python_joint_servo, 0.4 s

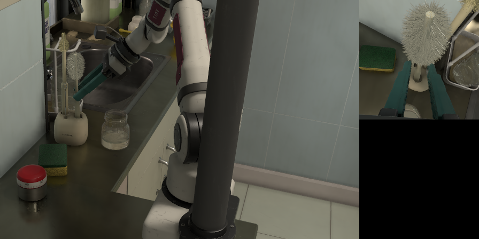R joints 62 42 92 42 63 35, 369 -346 146, 67 20 -71, 38 -92 11, 25. Camera -121 763 728, 18 -86 -47, -97 -25 8
arm.servo_j([1.090, 0.734, 1.608, 0.728, 1.096, 0.617])
arm.gripper.move(0.025)

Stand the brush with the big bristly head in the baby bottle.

arm.servo_j([1.069, 0.758, 1.603, 0.763, 1.066, 0.613])
